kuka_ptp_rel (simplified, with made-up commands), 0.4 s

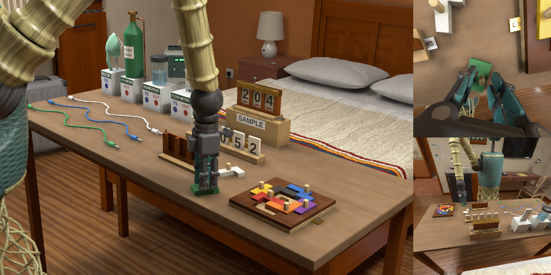R joints 142 17 -6 126 -35 -16 37, 571 -344 41, 1 0 -100, -32 -95 0, 34. Torso joints 608. Camera -189 -1414 665, 54 76 -36, 82 -57 1

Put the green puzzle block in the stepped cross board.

PTP_REL {A1 -0.17, A2 0.02, A3 0.01, A4 -0.02, A5 0.01, A6 0.08, A7 -0.02}
GRIP(0.2)
